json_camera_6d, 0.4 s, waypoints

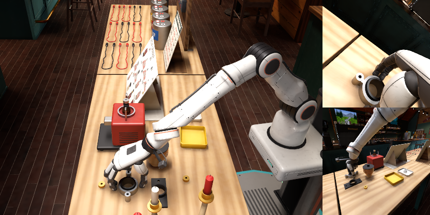R -128 295 1230, -5 80 59, -100 -1 -7, 82, tips 22 15 177, 34 118 178, 9 118 178, -14 57 93, -30 56 83. Base. Camera 1780, 4 -80 -60
{"arm": {"position": [-0.128, 0.295, 1.230], "rotation": [0.051, 0.596, -0.801, -0.998, -0.007, -0.068], "gripper": 0.082, "thumb": [0.022, 0.015, 0.177], "index": [0.034, 0.118, 0.178], "middle": [0.009, 0.118, 0.178], "ring": [-0.014, 0.057, 0.093], "little": [-0.030, 0.056, 0.083]}, "base": [0.000, 0.000, 0.000]}

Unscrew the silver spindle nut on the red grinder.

{"arm": {"position": [-0.125, 0.259, 1.202], "rotation": [0.051, 0.596, -0.801, -0.998, -0.007, -0.068], "gripper": 0.083, "thumb": [0.022, 0.015, 0.177], "index": [0.034, 0.118, 0.178], "middle": [0.009, 0.118, 0.178], "ring": [-0.014, 0.057, 0.094], "little": [-0.030, 0.056, 0.084]}, "base": [0.000, 0.000, 0.000]}
